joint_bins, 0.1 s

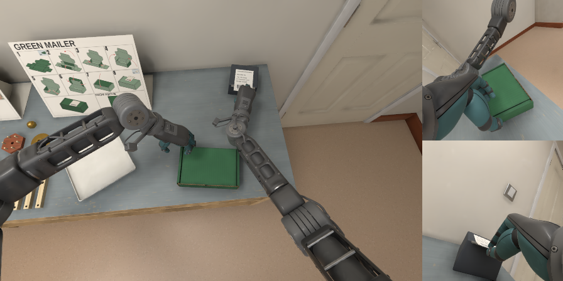R joints 25 1 -34 55 -83 -43 114, 713 -126 905, 74 -10 -66, 61 -29 73, 0, tips 15 38 124, 16 52 126, 6 44 68, -10 40 61. L joints 50 46 -69 104 85 -66 -39, 433 113 970, -10 11 -99, -2 99 11, 48, tips 15 -15 124, 21 -78 126, 4 -78 125, -12 -79 122. Torso joints 639. Base. Head 0 69. Camera 216 0 1617, 36 0 -93, 0 -100 0

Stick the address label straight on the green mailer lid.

127 128 132 137 135 130 115 0 128 128 128 128 126 127 128 128 128 128 128 128 128 128 128 128 128 128 128 127 128 128 128 128 128 128 128 128 128 128 128 128 128 128 128 128 128 128
